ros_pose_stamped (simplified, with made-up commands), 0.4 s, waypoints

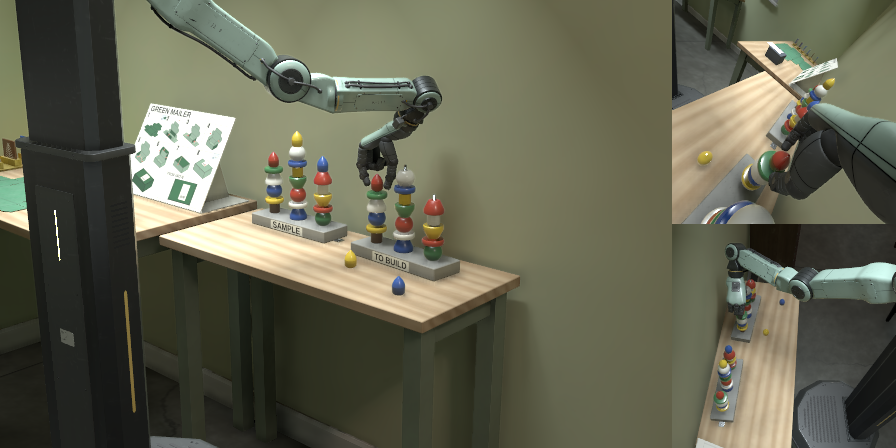R 581 -275 195, 0 1 -100, 0 100 1, 25, tips 19 25 148, 20 87 150, 8 53 89, -13 48 80. Camera -1237 -1545 738, 76 59 -28, 61 -79 0
pose: {position: {x: 0.5805, y: -0.2752, z: 0.1950}, orientation: {x: -0.001, y: 1.000, z: 0.003, w: 0.001}}
gripper: {position: 0.0253}
thumb: {thumb_x: 0.0192, thumb_y: 0.0255, thumb_z: 0.1484}
index: {index_x: 0.0195, index_y: 0.0871, index_z: 0.1500}
middle: {middle_x: 0.0083, middle_y: 0.0526, middle_z: 0.0891}
ring: {ring_x: -0.0133, ring_y: 0.0483, ring_z: 0.0798}

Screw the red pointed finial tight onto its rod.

pose: {position: {x: 0.5803, y: -0.2756, z: 0.1950}, orientation: {x: 0.009, y: 1.000, z: -0.004, w: 0.000}}
gripper: {position: 0.0193}
thumb: {thumb_x: 0.0192, thumb_y: 0.0305, thumb_z: 0.1484}
index: {index_x: 0.0195, index_y: 0.0811, index_z: 0.1500}
middle: {middle_x: 0.0082, middle_y: 0.0529, middle_z: 0.0889}
ring: {ring_x: -0.0133, ring_y: 0.0483, ring_z: 0.0799}
